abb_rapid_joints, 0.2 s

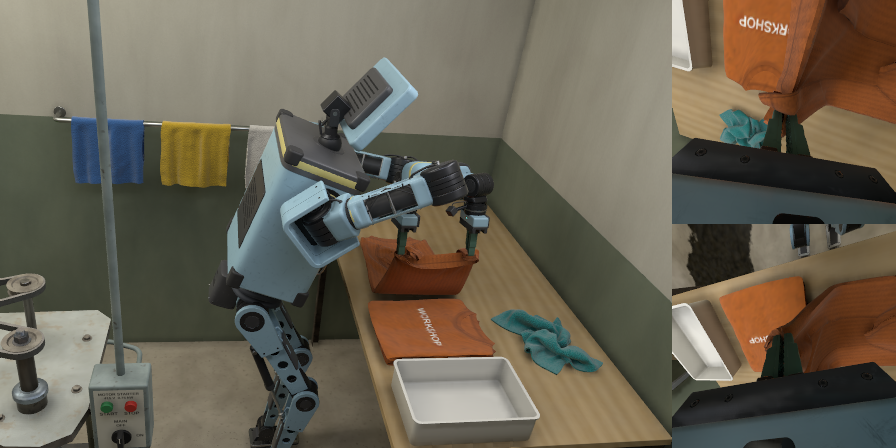R joints 147 24 -116 132 -67 74 -86, 308 -125 1041, 0 -20 -98, -1 98 -20, 3. L joints 102 -11 -65 58 73 -96 64, 528 -131 1045, 2 -21 -98, 1 98 -21, 8. Torso joints 460. Base. Camera -235 -1678 1981, 19 86 -47, 98 -15 11
T_ROB_R: MoveAbsJ [146.7,23.9,-115.7,131.7,-67.3,74.1,-86.2], vmax, fine, tool0;
T_ROB_R: g_MoveTo 3.3;
T_ROB_L: MoveAbsJ [102.1,-10.5,-65.5,57.8,73.2,-96.0,64.0], vmax, fine, tool0;
T_ROB_L: g_MoveTo 7.8;
Set_torso [460.0];
Set_base [0.0,0.0,0.0];

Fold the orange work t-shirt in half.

T_ROB_R: MoveAbsJ [145.5,22.9,-112.2,129.7,-66.0,72.1,-85.8], vmax, fine, tool0;
T_ROB_L: MoveAbsJ [103.4,-8.3,-66.0,59.9,73.6,-101.0,64.2], vmax, fine, tool0;
T_ROB_L: g_MoveTo 6.0;
Set_base [0.1,0.0,0.0];
